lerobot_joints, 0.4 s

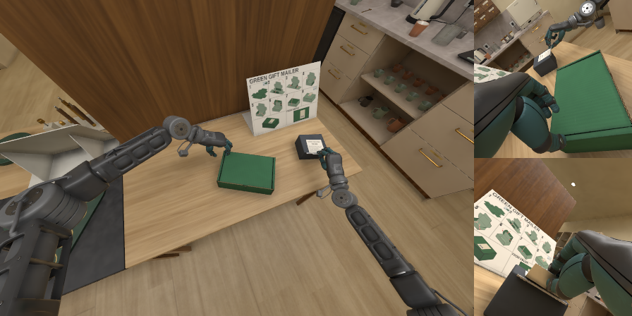R joints -3 46 -16 94 87 18 -42, 611 -387 875, 81 4 -58, 58 2 81, 0, tips 14 44 122, 21 54 125, 4 53 124, -10 41 63. L joints 70 38 -79 83 102 -51 -44, 584 70 928, 3 -11 -99, -21 97 -11, 35, tips 15 -22 125, 24 -72 125, 6 -72 125, -10 -40 66. Torso joints 357. Base. Head 0 60. Camera 227 0 1505, 50 0 -87, 0 -100 0
{"right_j1.pos": -3.1, "right_j2.pos": 45.6, "right_j3.pos": -16.0, "right_j4.pos": 93.9, "right_j5.pos": 87.0, "right_j6.pos": 17.6, "right_j7.pos": -42.3, "right_grip.pos": 0, "right_thumb_x.pos": 14.2, "right_thumb_y.pos": 44.1, "right_thumb_z.pos": 122.1, "right_index_x.pos": 21.2, "right_index_y.pos": 53.5, "right_index_z.pos": 125.4, "right_middle_x.pos": 4.2, "right_middle_y.pos": 53.2, "right_middle_z.pos": 123.8, "right_ring_x.pos": -10.1, "right_ring_y.pos": 40.5, "right_ring_z.pos": 63.4, "left_j1.pos": 69.7, "left_j2.pos": 37.5, "left_j3.pos": -79.3, "left_j4.pos": 83.5, "left_j5.pos": 102.4, "left_j6.pos": -51.1, "left_j7.pos": -43.6, "left_grip.pos": 37, "left_thumb_x.pos": 14.9, "left_thumb_y.pos": -21.5, "left_thumb_z.pos": 124.5, "left_index_x.pos": 23.6, "left_index_y.pos": -71.8, "left_index_z.pos": 125.4, "left_middle_x.pos": 6.3, "left_middle_y.pos": -71.7, "left_middle_z.pos": 125.3, "left_ring_x.pos": -10.2, "left_ring_y.pos": -40.4, "left_ring_z.pos": 65.9, "t1.pos": 356.8, "forward.pos": 0.0, "left.pos": 0.0, "turn_left.pos": 0.0, "pan.pos": 0.0, "tilt.pos": 60.0}

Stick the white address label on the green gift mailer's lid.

{"right_j1.pos": -9.2, "right_j2.pos": 47.2, "right_j3.pos": -10.6, "right_j4.pos": 105.7, "right_j5.pos": 108.5, "right_j6.pos": 18.8, "right_j7.pos": -64.3, "right_grip.pos": 0, "right_thumb_x.pos": 18.8, "right_thumb_y.pos": 67.9, "right_thumb_z.pos": 110.2, "right_index_x.pos": 19.4, "right_index_y.pos": 35.5, "right_index_z.pos": 117.1, "right_middle_x.pos": 5.2, "right_middle_y.pos": 39.9, "right_middle_z.pos": 116.1, "right_ring_x.pos": -10.1, "right_ring_y.pos": 40.6, "right_ring_z.pos": 58.8, "left_j1.pos": 69.8, "left_j2.pos": 37.6, "left_j3.pos": -79.3, "left_j4.pos": 83.5, "left_j5.pos": 102.4, "left_j6.pos": -51.2, "left_j7.pos": -43.6, "left_grip.pos": 37, "left_thumb_x.pos": 15.2, "left_thumb_y.pos": -21.6, "left_thumb_z.pos": 124.9, "left_index_x.pos": 23.6, "left_index_y.pos": -72.0, "left_index_z.pos": 125.4, "left_middle_x.pos": 6.3, "left_middle_y.pos": -71.7, "left_middle_z.pos": 125.2, "left_ring_x.pos": -9.5, "left_ring_y.pos": -39.9, "left_ring_z.pos": 65.9, "t1.pos": 356.8, "forward.pos": -0.1, "left.pos": 0.1, "turn_left.pos": 0.0, "pan.pos": -0.1, "tilt.pos": 60.0}
